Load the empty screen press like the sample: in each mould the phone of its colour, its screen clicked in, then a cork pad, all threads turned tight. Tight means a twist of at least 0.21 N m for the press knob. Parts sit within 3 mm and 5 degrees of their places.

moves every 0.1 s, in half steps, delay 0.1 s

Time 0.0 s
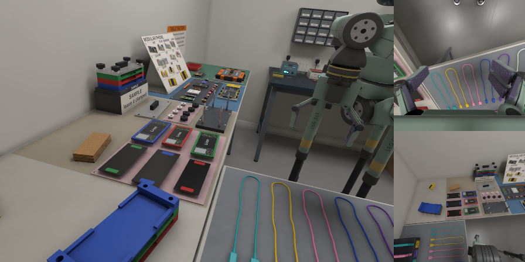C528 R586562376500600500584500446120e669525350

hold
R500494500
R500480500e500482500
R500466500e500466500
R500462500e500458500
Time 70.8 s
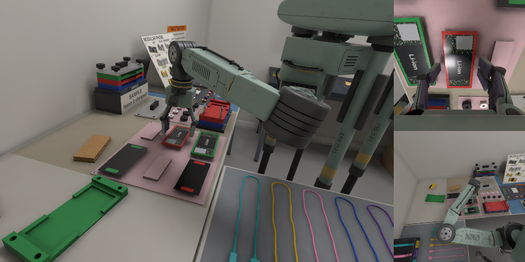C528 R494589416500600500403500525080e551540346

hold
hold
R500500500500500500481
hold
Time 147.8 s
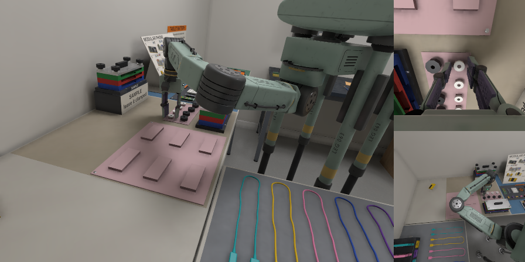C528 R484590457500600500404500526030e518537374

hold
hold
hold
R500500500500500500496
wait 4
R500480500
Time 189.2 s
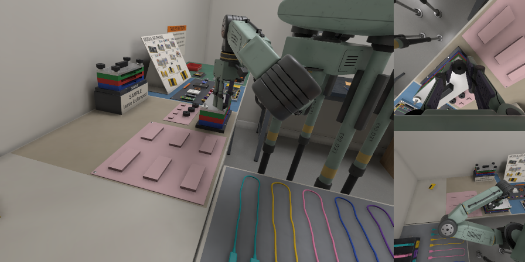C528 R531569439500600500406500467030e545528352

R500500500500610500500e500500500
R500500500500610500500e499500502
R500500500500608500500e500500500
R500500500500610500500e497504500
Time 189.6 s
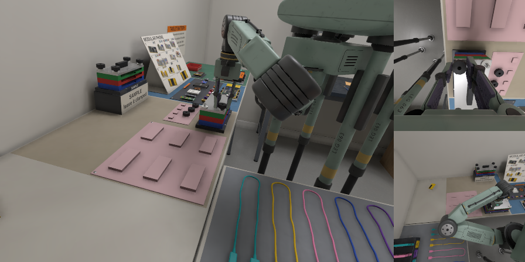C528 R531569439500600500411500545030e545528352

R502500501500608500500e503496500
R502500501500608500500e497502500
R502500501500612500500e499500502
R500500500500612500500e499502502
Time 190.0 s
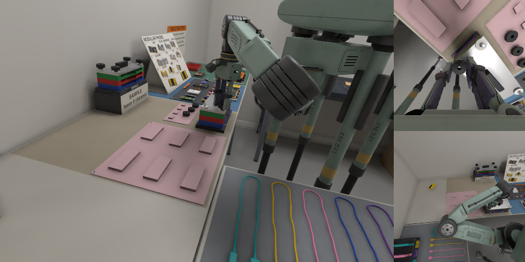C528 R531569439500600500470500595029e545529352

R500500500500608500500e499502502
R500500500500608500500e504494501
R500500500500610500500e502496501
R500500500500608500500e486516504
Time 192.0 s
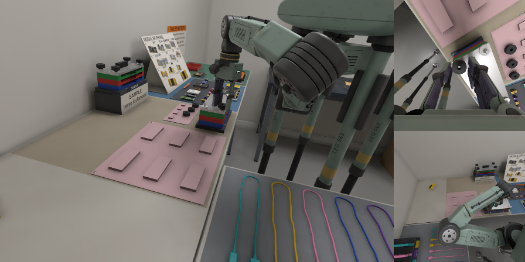C528 R531569439500600500418500557038e554518352

R500500500500388500500e503496500
R500500500500390500500e500500500
R500500500500388500500e497502500
R500500500500388500500e494506500
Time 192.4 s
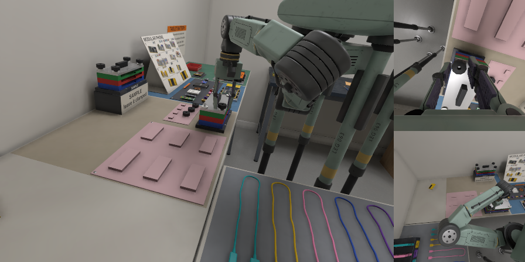C528 R531569439500600500402500479038e554518352

R500500500500388500500e500500500
R500500500500386500500e500500500
R500500500500390500500e504496501
R500500500500388500500e502498501
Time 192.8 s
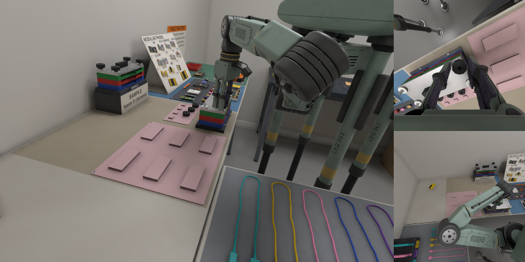C528 R531569439500600500448500415038e554518352

R500500500500388500500e497502500
R500500500500386500500e498502499
R500500500500388500500e500500500
R500500500500386500500e498502499
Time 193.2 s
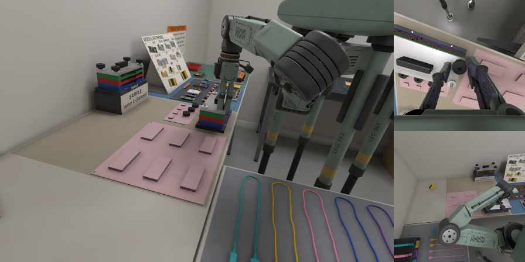C528 R531569439500600500526500403038e554518352

R500500500500386500500e501498498
R500500500500388500500e498502499
R500500500500390500500e511488499
R500500500500388500500
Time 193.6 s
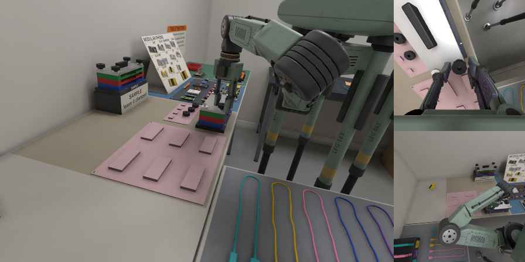C528 R531569439500600500588500453038e554517353

R500500500500398500489e543450508
hold
R500500500502504501500e488518495
R500500500500560500500
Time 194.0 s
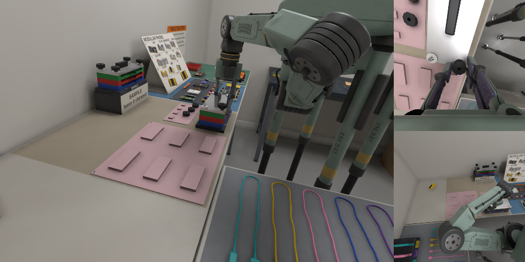C528 R531569439500600500600500492029e559512353

R500500500500594500500
R500500500500608500500
R500500500500608500497
R500500500500608500500e465546501
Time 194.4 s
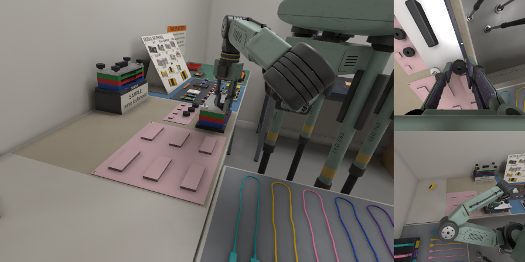C528 R531569439500600500568500427029e546527352

R500500500500608500500e492512501
R500500500500608500500e503498500
R500500500500608500500e506494500
R500500500500610500500e497502503
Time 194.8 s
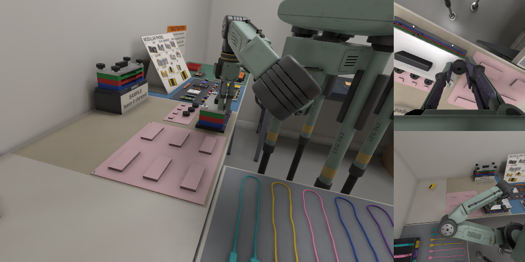C528 R531569439500600500496500400029e546528352

R500500500500608500500e499502502
R499500502500612500500e499500502
R499500502500608500500e499496504
R499500502500608500500e497502500
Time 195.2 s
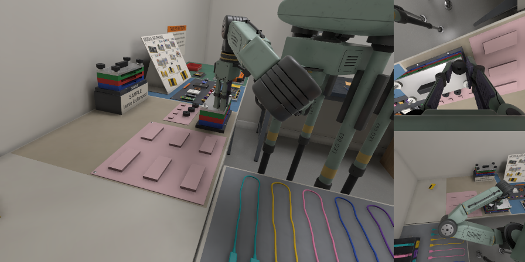C528 R531569439500600500426500432029e545529352

R499500502500610500500e502496501
R499500502500608500500e497502500
R499500502500612500500e500498500
R502500501500610500500e499500502
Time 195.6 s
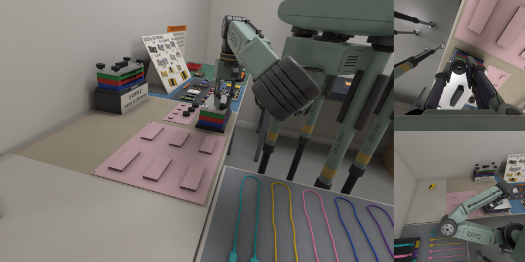C528 R531569439500600500400500507029e545529352

R502500501500608500500e500498500
R502500501500608500500e503496500
R502500501500608500500e503498497
R502500501500612500500e494508500
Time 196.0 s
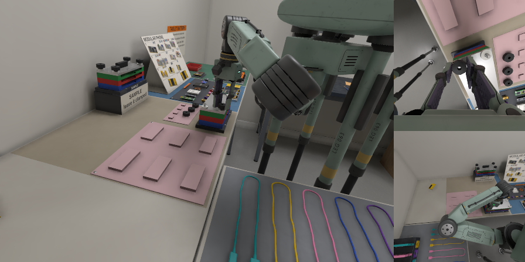C528 R531569439500600500435500576029e545528352

R502500501500610500500e497504500
R502500501500608500500e500500500
R502500501500610500500e501500498
R502500501500610500500e503496500
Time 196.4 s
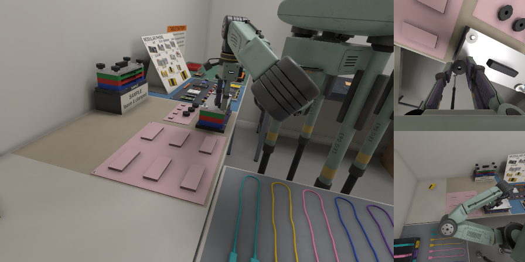C528 R531569439499600500509500600029e545529352

R502500501498610499500e500496500
R500500500498612499500e489512501
R500500500500604500500
R500500500500564500500
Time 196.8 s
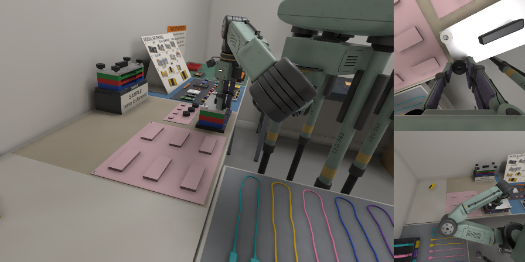C528 R531569439499600500577500564029e542533353

Re489512504
hold
hold
R500500500500454500509e524470494
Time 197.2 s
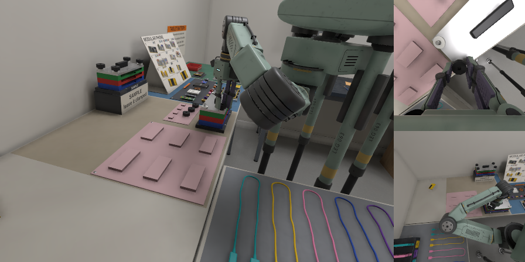C528 R531569439500600500583500556029e540534353

R500500500500410500500e549436492
R500500500500392500500
R500498500501386498500e562426498
R500500500503386500500e544454501
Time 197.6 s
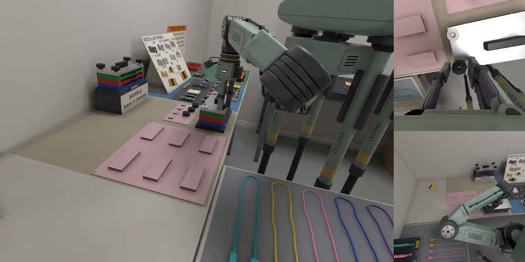C528 R531569439500600500526500597038e551520352

R501500498500386500500e516484500
R500500500500390500500e502498501
R500500500500390500500e497502500
R500500500500388500500e496506499
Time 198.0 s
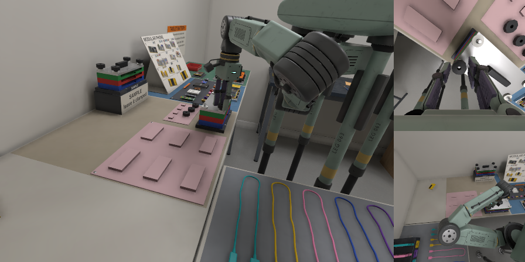C528 R531569439500600500447500585038e553518352

R500500500500388500500e500500500
R500500500500386500500e502498501
R500500500500388500500e503496500
R500500500500390500500e502498501
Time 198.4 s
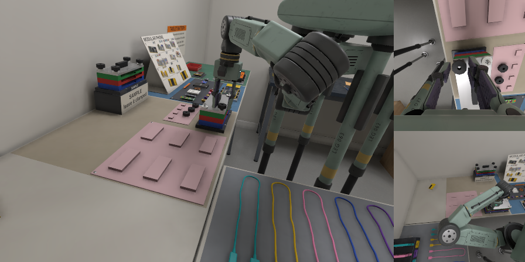C528 R531569439500600500402500520038e554518352

R500500500500388500500e497502500
R500500500500390500500e500500500
R500500500500386500500e500500500
R500500500500386500500e496506499
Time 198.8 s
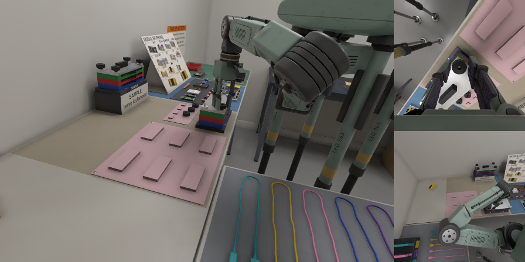C528 R531569439500600500418500442038e554518352

R500500500500388500500e500500500
R500500500500390500500e502498501
R500500500500388500500e503496500
R500500500500388500500e502498501
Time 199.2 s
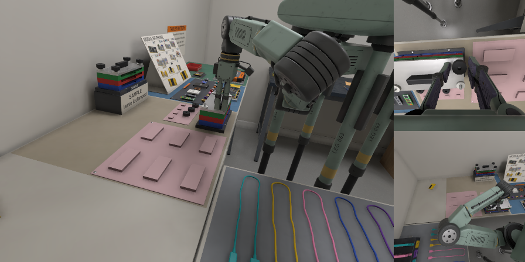C528 R531569439500600500486500401038e554518352

R500500500500388500500e497502500
R500500500500390500500e494508498
R500500500500388500500e498502499
R500500500500388500500e507492501
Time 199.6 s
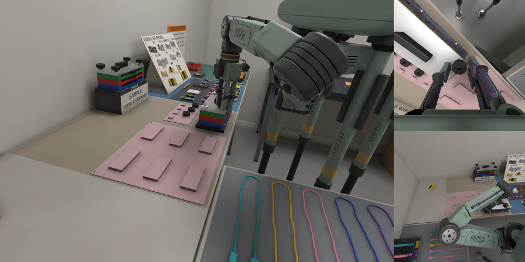C528 R531569439500600500563500422038e553518352

R500500500500388500500e514484502
R500500500500388500500
R500500500500400500488
R500498500500450500500
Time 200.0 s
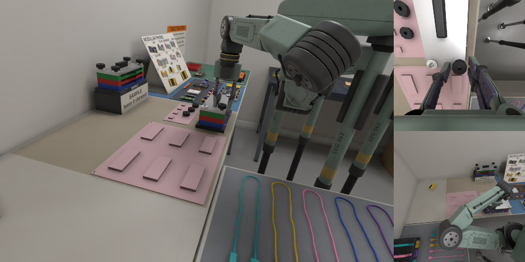C528 R531569439500600499599500489038e560510354

R500500500502504501500
R500500500502558501500
R500502500500594500500
R500502500500608500500
